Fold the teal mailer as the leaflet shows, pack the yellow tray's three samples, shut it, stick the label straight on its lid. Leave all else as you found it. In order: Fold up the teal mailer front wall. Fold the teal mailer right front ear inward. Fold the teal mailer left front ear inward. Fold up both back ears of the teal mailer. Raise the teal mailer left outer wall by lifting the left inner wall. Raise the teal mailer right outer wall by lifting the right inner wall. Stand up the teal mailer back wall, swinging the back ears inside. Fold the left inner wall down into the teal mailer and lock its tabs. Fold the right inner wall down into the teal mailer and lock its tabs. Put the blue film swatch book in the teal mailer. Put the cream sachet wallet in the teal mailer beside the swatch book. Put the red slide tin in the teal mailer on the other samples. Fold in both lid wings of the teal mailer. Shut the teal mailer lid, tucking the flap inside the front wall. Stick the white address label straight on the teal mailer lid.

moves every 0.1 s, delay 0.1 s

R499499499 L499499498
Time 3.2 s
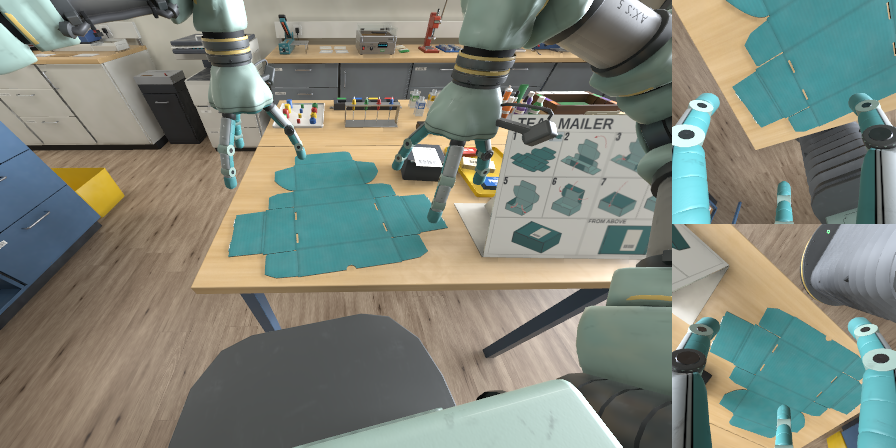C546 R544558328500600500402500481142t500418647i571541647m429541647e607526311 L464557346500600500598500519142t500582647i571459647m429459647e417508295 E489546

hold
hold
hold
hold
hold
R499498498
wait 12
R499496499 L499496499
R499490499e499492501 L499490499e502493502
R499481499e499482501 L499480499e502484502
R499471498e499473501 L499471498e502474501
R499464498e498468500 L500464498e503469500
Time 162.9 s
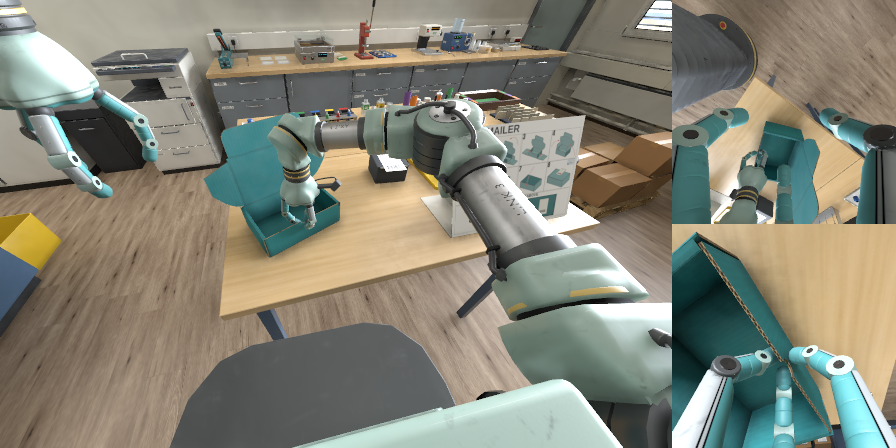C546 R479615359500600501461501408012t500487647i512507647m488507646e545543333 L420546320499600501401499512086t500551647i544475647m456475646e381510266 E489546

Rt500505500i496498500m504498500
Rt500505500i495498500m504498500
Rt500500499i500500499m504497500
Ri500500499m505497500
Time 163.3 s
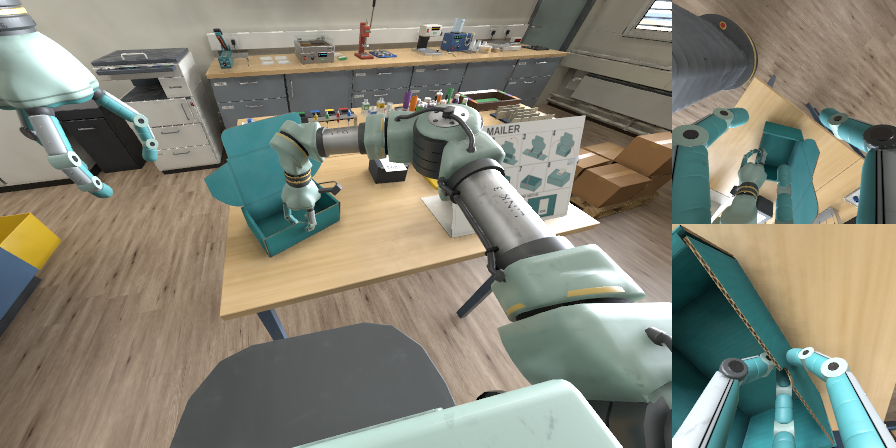C546 R480616359500600501461501408005t500491647i510506647m491505647e545543333 L420546320499600501401499512086t500551647i544475647m456475646e381510266 E489546

Rt500500499m505497499
R500499500500501500500t500510496i488493494m510495493
R499499504500506500500t500517492i479488487m518490486
R497499509500511500500t500522487i473484480m524487479
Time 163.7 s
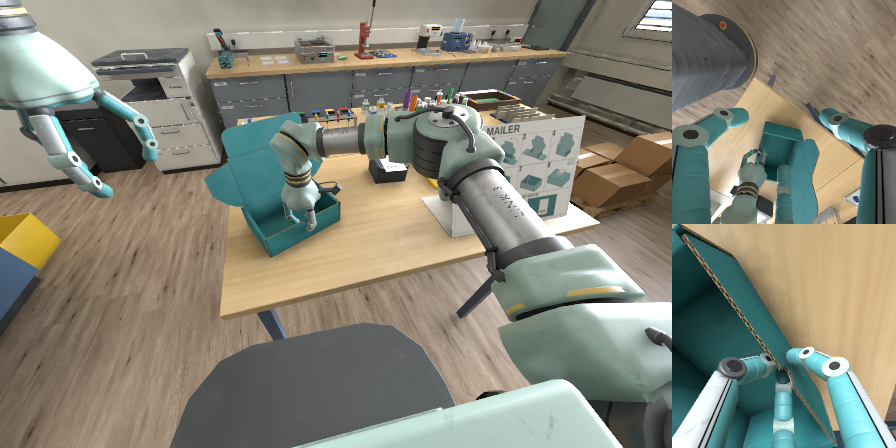C546 R480616359500600501460501408000t500493646i509505646m494503646e545543333 L420546320499600501401499512086t500551647i544475647m456475646e381510266 E489546

R495498513500516500500
R494498515500518500500
R494498516500519500500t500519488i474485480
R494499516500519500500
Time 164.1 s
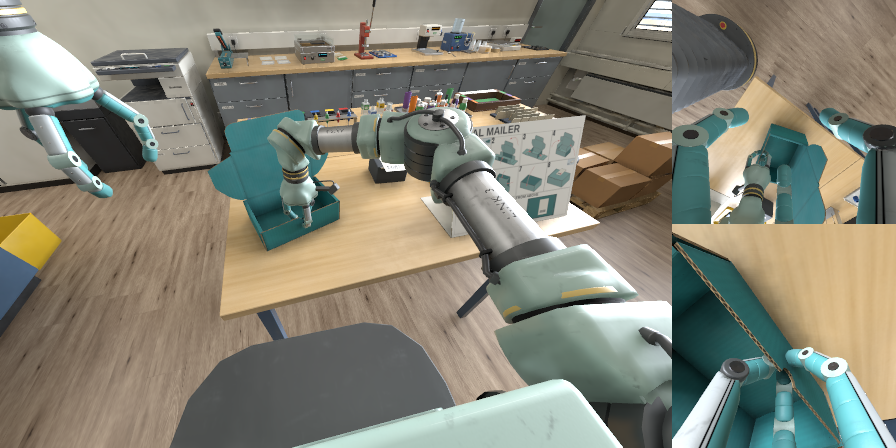C546 R478616364501600501444501417000t500494645i509505646m495503646e540545333 L420546320499600501401499512086t500551647i544475647m456475646e381510266 E489546

R494499515501518500500
R495499514501517500500
R496499510501513500500
hold
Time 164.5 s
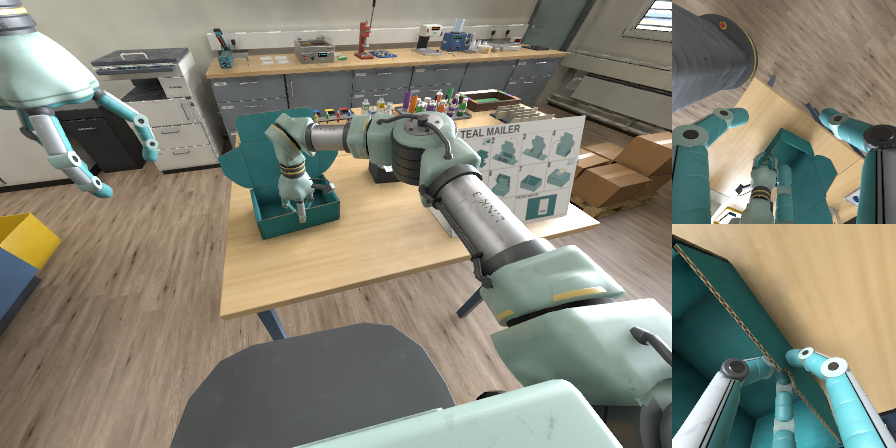C546 R476616369501600501430502429000t500494645i509505646m495503645e535546332 L420546320499600501401499512086t500551647i544475647m456475646e381510266 E489546

hold
hold
R502498499
hold
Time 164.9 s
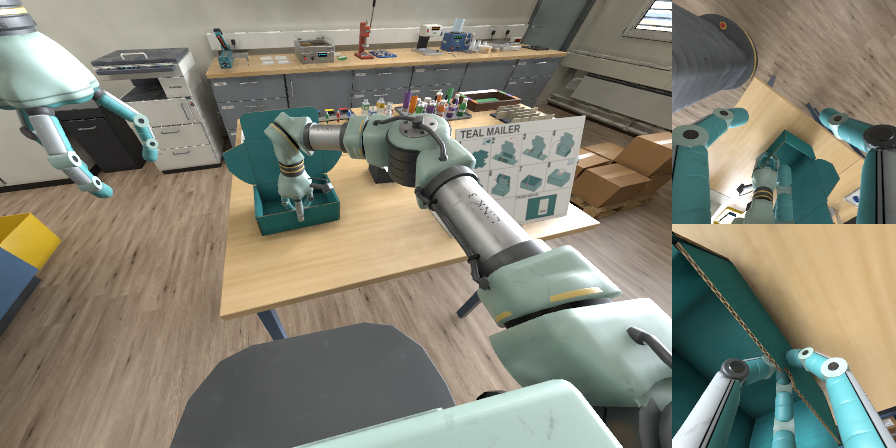C546 R475616369501600501428502431000t500494645i509505646m495503645e535546332 L420546320499600501401499512086t500551647i544475647m456475646e381510266 E489546

hold
hold
R502498499
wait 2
Rt500516490i477486483m520488484
Rt500503496i490494492m507496493
Rt500489500i505503499m491505500
Rt500484501i511506500m486508501
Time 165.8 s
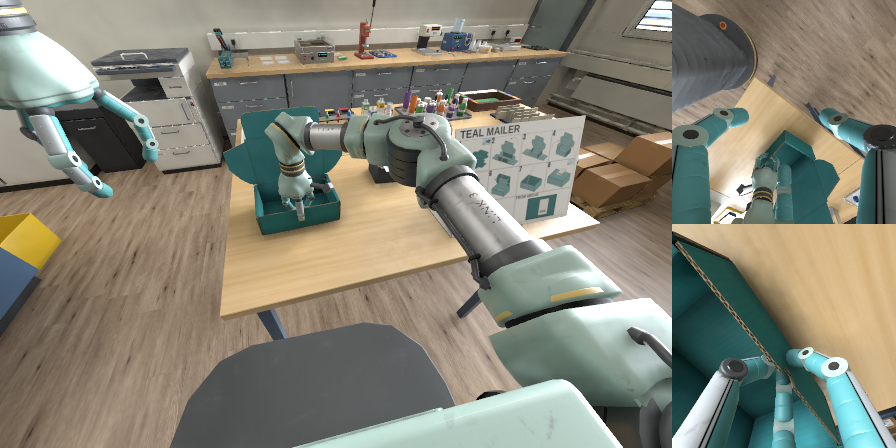C546 R475616369501600501428502431003t500491645i510505645m493503644e535546332 L420546320499600501401499512086t500551647i544475647m456475646e381510266 E489546

Rt500483502i512507501m486509502
Rt500491502i508505502
Rt500498500i503502501m496502501
Rt500501500
